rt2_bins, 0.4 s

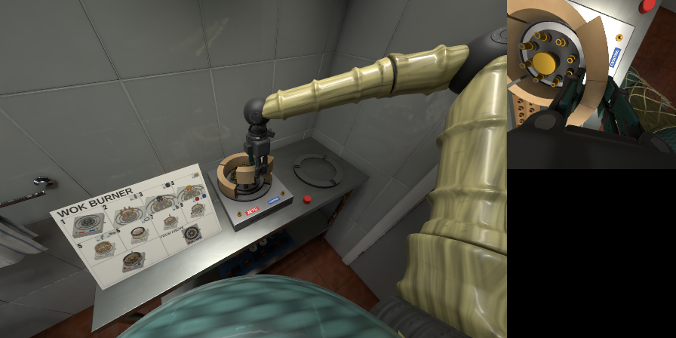R 607 -106 220, -3 -2 -100, -94 -34 4, 31. Base. Camera 131 -13 680, 72 -11 -69, -16 -99 0

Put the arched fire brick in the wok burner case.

0 123 133 78 128 128 128 207 128 128 128
